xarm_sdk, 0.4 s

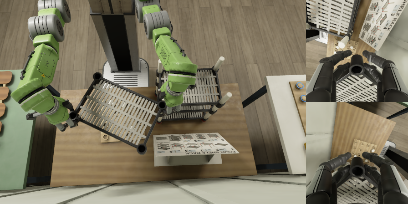R 655 -100 509, -1 2 -100, -94 -35 0, 25, tips 18 -21 147, 18 21 147, -18 23 147, -18 -23 147. L 605 287 507, 4 -10 -99, 95 32 1, 25, tips 18 21 147, 18 -21 146, -18 -23 147, -18 23 147. Base. Camera 862 211 1266, -33 3 -94, 2 100 2
right.set_servo_cartesian([655.4, -100.4, 509.0, -180.0, 1.1, -69.5])
right.set_gripper_position(171)
right.move_thumb(18.5, -20.8, 146.6)
right.move_index(18.4, 20.5, 146.8)
right.move_middle(-18.4, 23.2, 147.0)
right.move_ring(-18.4, -22.9, 146.8)
left.set_servo_cartesian([604.8, 287.3, 506.6, 179.6, 6.4, 108.5])
left.set_gripper_position(169)
left.move_thumb(18.4, 20.6, 146.6)
left.move_index(18.4, -20.5, 146.5)
left.move_middle(-18.4, -22.9, 146.8)
left.move_ring(-18.4, 23.1, 146.9)
base.move(0.0, 0.0, 0.0)

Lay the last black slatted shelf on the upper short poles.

right.set_servo_cartesian([656.0, -99.8, 509.2, -180.0, 1.2, -69.5])
right.set_gripper_position(172)
right.move_thumb(18.5, -21.0, 147.0)
right.move_index(18.4, 20.9, 146.9)
right.move_middle(-18.4, -14.8, 128.0)
right.move_ring(-18.4, 14.0, 128.5)
left.set_servo_cartesian([605.5, 287.1, 506.9, 179.7, 6.6, 108.5])
left.set_gripper_position(171)
left.move_thumb(18.4, 20.7, 146.7)
left.move_index(18.4, -20.8, 146.6)
left.move_middle(-18.4, 14.1, 127.9)
left.move_ring(-18.4, -14.4, 128.5)
base.move(-3.5, 1.4, 2.5)
